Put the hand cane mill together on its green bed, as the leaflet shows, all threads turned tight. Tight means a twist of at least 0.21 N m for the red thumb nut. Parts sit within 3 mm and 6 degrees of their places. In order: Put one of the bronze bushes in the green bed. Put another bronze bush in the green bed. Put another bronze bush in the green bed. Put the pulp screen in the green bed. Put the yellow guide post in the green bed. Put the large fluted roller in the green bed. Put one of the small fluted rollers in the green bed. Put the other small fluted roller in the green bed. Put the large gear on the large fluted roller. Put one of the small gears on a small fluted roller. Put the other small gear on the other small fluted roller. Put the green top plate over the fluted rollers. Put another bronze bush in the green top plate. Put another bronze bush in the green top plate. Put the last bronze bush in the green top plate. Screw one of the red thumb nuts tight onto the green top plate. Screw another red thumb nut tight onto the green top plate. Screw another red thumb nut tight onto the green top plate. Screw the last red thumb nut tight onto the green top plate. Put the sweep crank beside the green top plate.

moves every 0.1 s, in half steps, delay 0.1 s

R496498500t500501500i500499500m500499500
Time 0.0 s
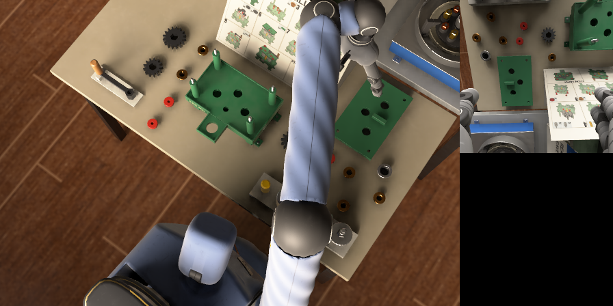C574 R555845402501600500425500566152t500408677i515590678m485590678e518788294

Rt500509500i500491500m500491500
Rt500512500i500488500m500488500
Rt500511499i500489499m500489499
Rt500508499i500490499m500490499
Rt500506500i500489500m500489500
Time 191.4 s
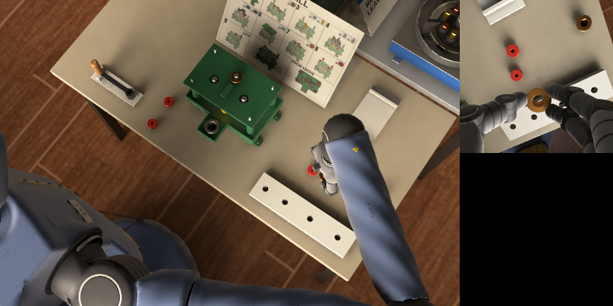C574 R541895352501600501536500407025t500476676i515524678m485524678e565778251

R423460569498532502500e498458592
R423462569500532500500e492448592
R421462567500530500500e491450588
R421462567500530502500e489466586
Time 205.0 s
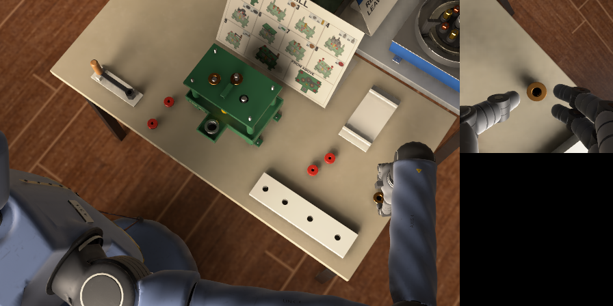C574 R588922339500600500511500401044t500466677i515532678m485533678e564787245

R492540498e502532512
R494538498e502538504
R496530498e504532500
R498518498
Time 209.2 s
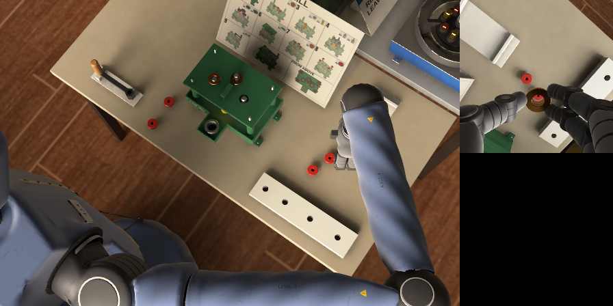C574 R554887364501600500495500400025t500476676i515524678m485523678e564773259

R417448553500520502500
R413458553498520502500
R409468554498518500500e487464576
R405478554500518500500e479450580
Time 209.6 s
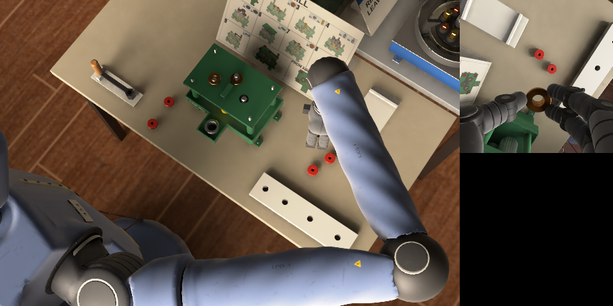C574 R536878375500600500480500402025t500476676i515524678m485523678e562763273

R405482552500518502500e479464578
R403490550500518502500e483488578
R403496550500520502500e483498580
R403498550500520500500e481502582
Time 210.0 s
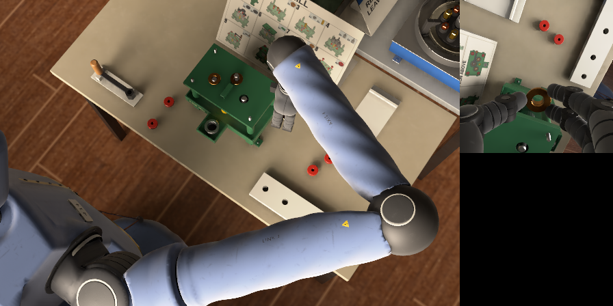C574 R516875387501600499467500406025t500476676i515524678m485523678e557754291

R403498550500518500500e479504582
R405502548502514502500e475506580
R413508545502512502500e475508574
R437518531
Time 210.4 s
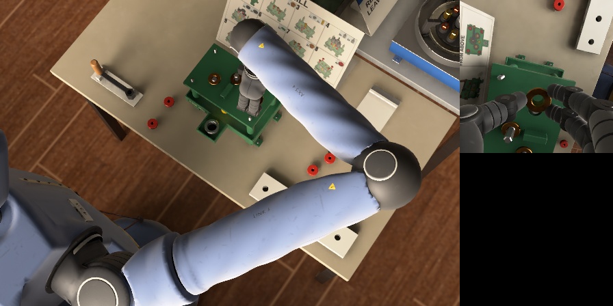C574 R494877399500600500454500411025t500476676i515524678m485523678e550754315

R464524517
R486516506
R494504500
R496498498500500500500
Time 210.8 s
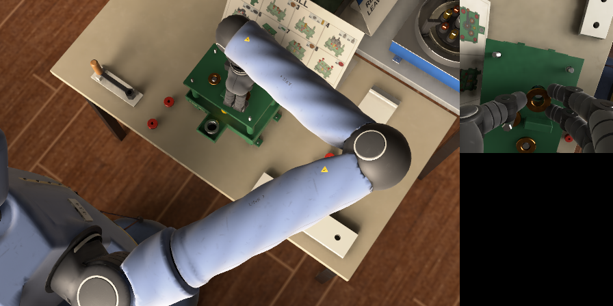C574 R490881401500600500453500411025t500476676i515524678m485523678e549756319

R496496500
hold
R500498500
R502498496
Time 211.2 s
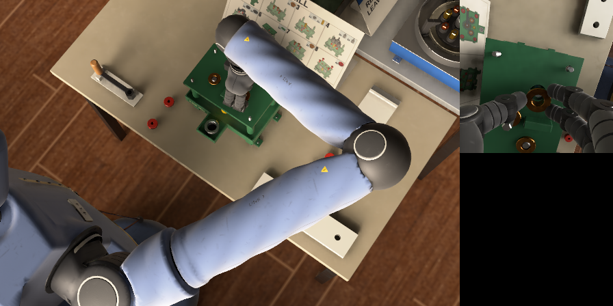C574 R490881401500600500454500411025t500476676i515524678m485523678e549757320

R502500496i500490497
R500504498
R496506500
R496504500
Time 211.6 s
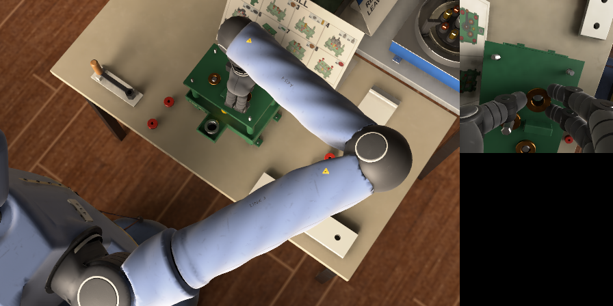C574 R490882401500600500454500411025t500475676i515523678m485523678e549757319

R496504500
R498504500
R498502500
hold
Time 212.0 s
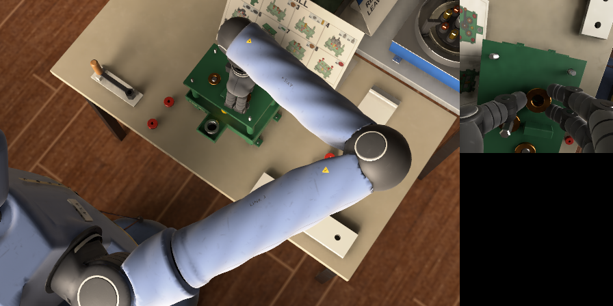C574 R490883401500600500454500411025t500476676i515523678m485523678e549758320

hold
Rt500505498i500495498m500496499
Rt500499500i500499500m500499500
Rt500499500i500502500m500502500
Rt500498500i500503500m500503500
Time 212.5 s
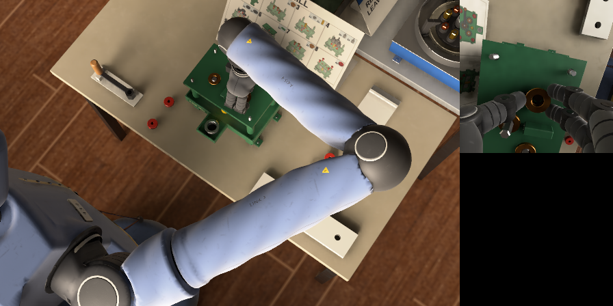C574 R490883401500600500454500411028t500474676i515524678m485524678e549758320

Rt500497500i500504500m500504500
Rt500493500i500507500m500508500
hold
Rm500504500
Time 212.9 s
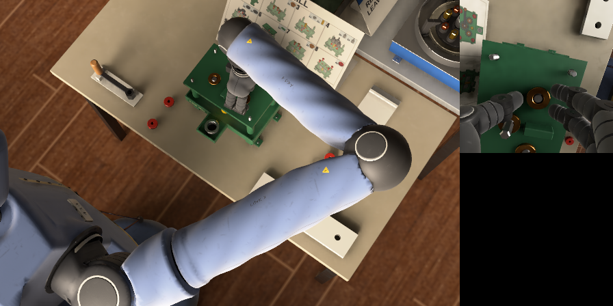C574 R490883401500600500454500411039t500469676i515530678m485530678e549758320

hold
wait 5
R496494500
R496490500
R498484498
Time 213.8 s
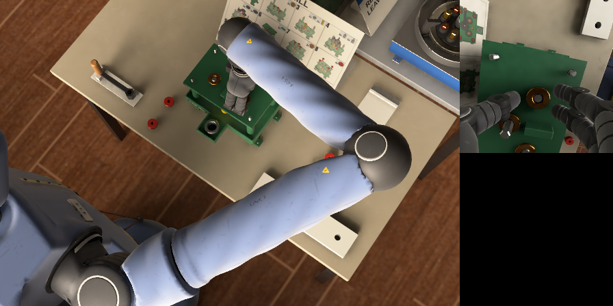C574 R490883401500600500454500411043t500466676i515533678m485532678e549758320

R498480498
R496482500
hold
hold
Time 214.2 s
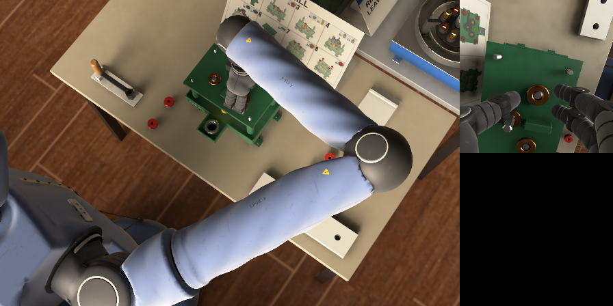C574 R490880401500600500454500411043t500466676i515533678m485532678e549756319

hold
hold
R480484502i500499499
R462468503t500503499i500496499m500497499
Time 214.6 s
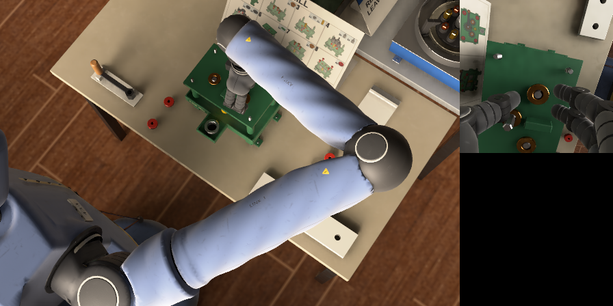C574 R490879401500600500453500411043t500466676i515532678m485532678e549756319

R440454507500492500500t500502500i500498500m500498500e478470526
R422450511500482500500t500503500i500497500m500497500e469464537
R408462516500470500500t500507499i500495499m500495499e461472553
R402484518500462500500t500500501i500501500m500501500e459486563
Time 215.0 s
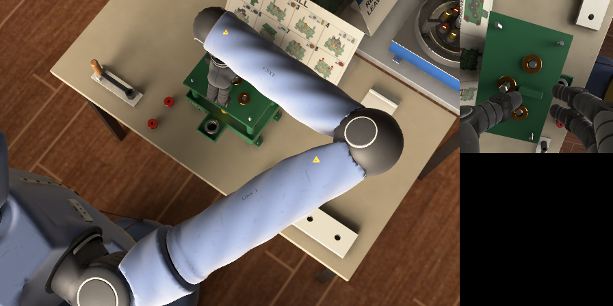C574 R473870403500600500465500406035t500471676i515528678m485529678e542749328

R402508520500460500500m500502501e457500571
R404526522500458500500t500496501i500503501e457516577
R410544522500458502500m500501500e455524577
R416554523500460502500
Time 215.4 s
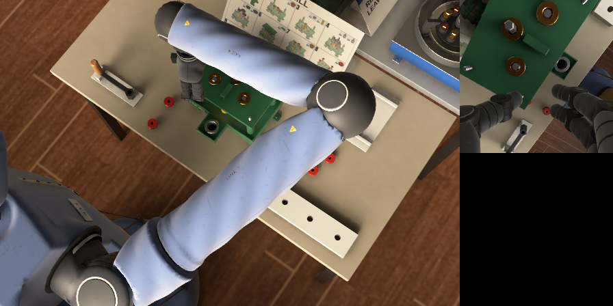C574 R453875408500600500496500400039t500468677i515530678m485530678e531750345

R422562521502460502500
R426570521502458502500
R436578519502458500500
R446584519502460500500
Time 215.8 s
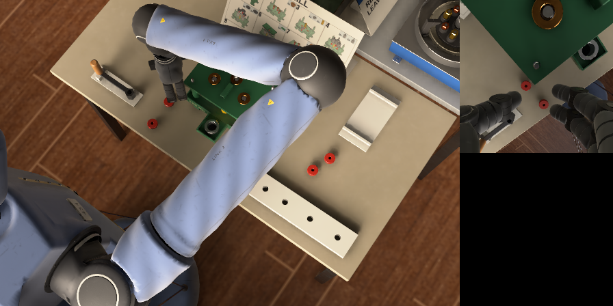C574 R438891413500600499527499404040t500468677i515531678m485530678e520759362

R458590517502460500500e467558549
R468592515502462500500e469560543
R474592514502474500500e473564538
R480588512502486502500e482564528
